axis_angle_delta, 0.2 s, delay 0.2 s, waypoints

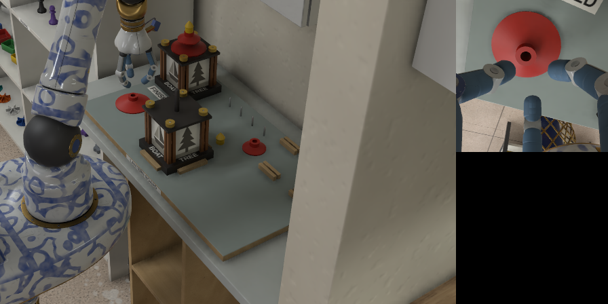R 420 307 102, 0 -1 -100, -17 -98 1, 35, tips 0 -25 146, 22 12 146, -22 13 147. Base. Camera -397 -1144 1173, 49 62 -62, 81 -58 5

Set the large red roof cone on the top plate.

position: -0.2 0.7 -2.6; rotation: 0.71 -0.60 0.36 0.6; gripper: 3.5; thumb: 0.0 0.0 0.0; index: 0.0 0.0 0.0; middle: 0.0 0.1 0.0
base: 0.0 0.0 0.0
